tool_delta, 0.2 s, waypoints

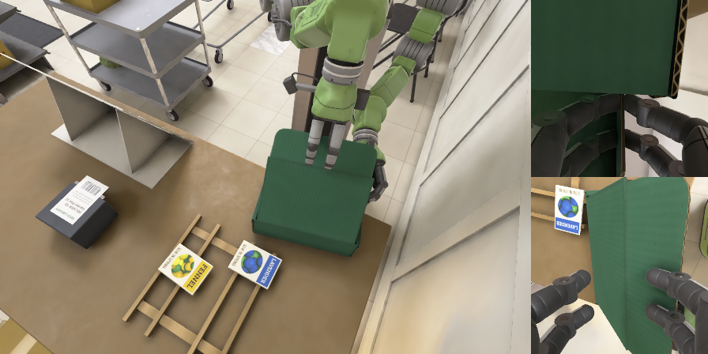R 111 436 343, -6 97 -24, 25 25 94, 49, tips 18 -33 147, 18 32 147, -18 32 146, -18 -33 147. L 219 565 299, -20 16 -97, 98 4 -19, 0, tips 18 8 144, 18 -5 143, -18 -6 142, -18 7 143. Base. Camera 1460, 0 84 54, 100 0 0

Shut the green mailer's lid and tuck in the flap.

R500517539508500500502t500500500i500502500m500501500r500500500 L499500501500500500500t500485492i500520488m500523487r500478488 B500500500
